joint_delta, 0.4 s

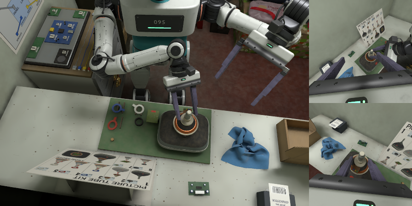R joints 87 -1 -69 94 -132 97 67, 520 117 222, 63 20 -75, 30 -95 -1, 60. L joints 95 51 -38 91 -84 103 1, 511 250 416, 49 -47 -73, -69 -72 0, 128. Torso joints 298. Base. Camera 866 11 1017, -44 -3 -90, -3 100 -1

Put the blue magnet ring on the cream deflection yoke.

R593553428643608582741500 L499501500501500499500500 B500500500
